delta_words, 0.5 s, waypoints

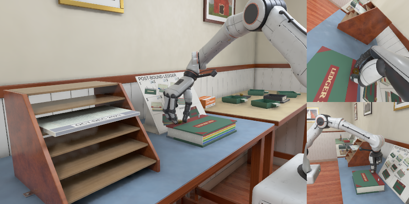R 110 274 1059, 0 100 1, -86 0 -51, 25, tips 28 40 177, 30 91 179, 1 83 178, -14 59 88, -31 58 80. Base. Camera 351, 0 18 98, 100 2 0

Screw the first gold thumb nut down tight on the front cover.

R right 0 tipaway 0 close 15t487513498i508485498m514501498r500500500l500500500 B500500500
